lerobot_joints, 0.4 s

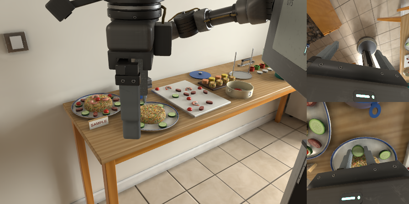R joints 72 35 -95 53 -68 -2 -16, 591 -402 44, 0 0 -100, -83 -56 0, 36. L joints 139 38 -135 99 -75 35 140, 514 369 441, 0 0 -100, 0 -100 0, 110. Torso joints 888. Camera 477 669 604, 4 -89 -46, -100 -5 1
{"right_j1.pos": 71.6, "right_j2.pos": 34.6, "right_j3.pos": -95.4, "right_j4.pos": 53.2, "right_j5.pos": -68.5, "right_j6.pos": -2.5, "right_j7.pos": -15.6, "right_grip.pos": 32, "left_j1.pos": 139.1, "left_j2.pos": 37.9, "left_j3.pos": -134.6, "left_j4.pos": 98.6, "left_j5.pos": -74.7, "left_j6.pos": 34.8, "left_j7.pos": 140.4, "left_grip.pos": 100, "t1.pos": 888.5}

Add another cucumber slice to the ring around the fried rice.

{"right_j1.pos": 69.7, "right_j2.pos": 32.7, "right_j3.pos": -96.2, "right_j4.pos": 48.8, "right_j5.pos": -66.2, "right_j6.pos": -1.5, "right_j7.pos": -17.7, "right_grip.pos": 46, "left_j1.pos": 139.1, "left_j2.pos": 37.9, "left_j3.pos": -134.6, "left_j4.pos": 98.6, "left_j5.pos": -74.7, "left_j6.pos": 34.8, "left_j7.pos": 140.4, "left_grip.pos": 100, "t1.pos": 888.5}
